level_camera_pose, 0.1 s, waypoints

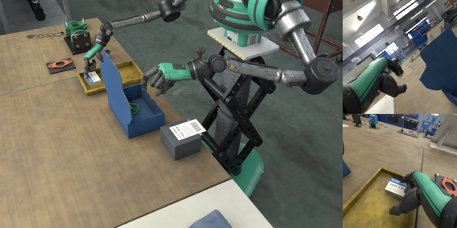R -353 853 1372, 21 90 -38, -88 0 -48, 57, tips 15 -2 125, 15 96 125, 6 43 74, -9 40 66, -21 39 60. L -59 611 886, -61 79 -8, 79 61 10, 34, tips 15 -23 124, 24 -71 125, 7 -71 125, -10 -40 66, -21 -40 60. Base. Camera 893, 0 63 78, 100 0 0
R412713593521590462412500452057t500500500i500500500m500500500r500500500l500500500 L485653471439579492579561510034t500500500i500500500m500500500r500500500l500500500 B500500500

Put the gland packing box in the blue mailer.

R413713593521590462412500452057i499498500 Li500501500l500500499
